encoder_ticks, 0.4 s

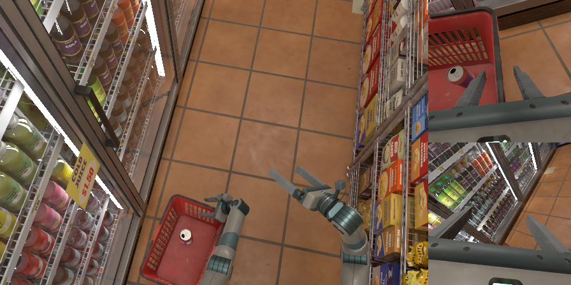R joints 66 7 -20 116 -128 96 55, 652 25 934, 59 71 -38, 43 -68 -60, 128. L joints 36 -7 0 33 130 74 103, 670 322 194, 9 66 -74, 99 -13 0, 66. Torso joints 349. Camera 139 162 2247, 40 8 -91, 20 -98 0
2803,2131,1818,3371,592,3144,2675,128,2454,1968,2051,2429,3522,2889,3223,66,349

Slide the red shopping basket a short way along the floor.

2803,2131,1818,3371,592,3144,2675,128,2397,1949,2022,2674,3545,3034,3097,71,349
